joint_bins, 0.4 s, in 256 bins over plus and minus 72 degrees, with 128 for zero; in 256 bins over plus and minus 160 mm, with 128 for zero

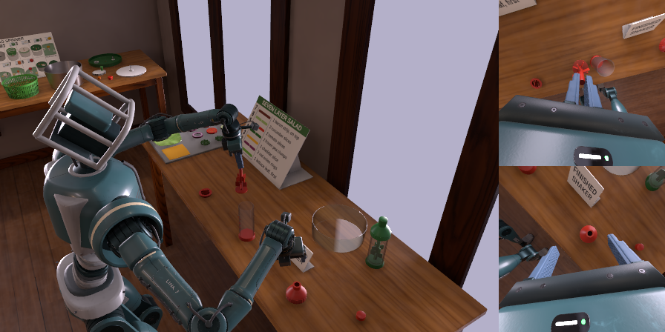R joints 25 70 -17 109 -98 79 -34, 459 -354 1001, 34 28 -90, 83 -54 15, 92. L joints 84 17 -66 77 -106 101 25, 558 64 1086, 16 -9 -98, -50 -87 0, 10. Torso joints 436. Base. Camera -122 -1078 1961, 44 70 -55, 84 -54 -2

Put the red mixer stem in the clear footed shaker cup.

151 107 103 105 111 148 90 213 134 119 120 130 134 126 143 0 128 128 128 128
